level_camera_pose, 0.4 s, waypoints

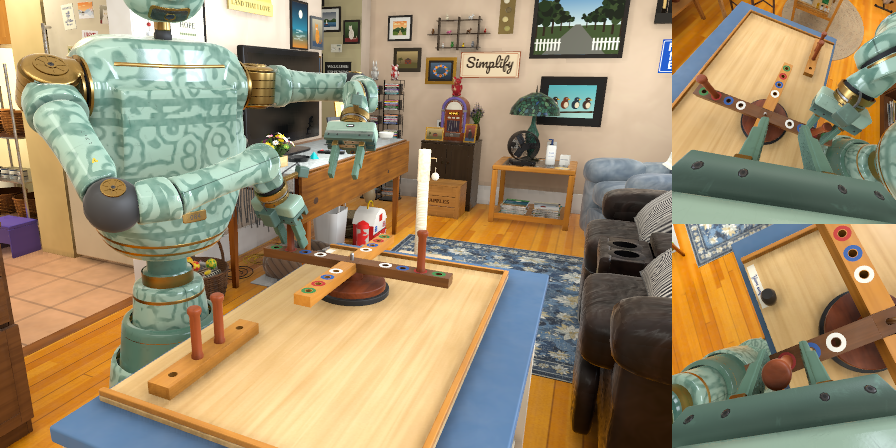R -92 350 1111, 28 88 39, 81 0 -58, 42. L 18 199 1122, -19 74 -65, -96 0 28, 42. Base. Camera 1230, 0 27 96, 100 -1 0
R477588528528588539581500442042 L504550531481574435404500528042 B500500500

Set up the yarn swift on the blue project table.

R475586526528588539581500442042
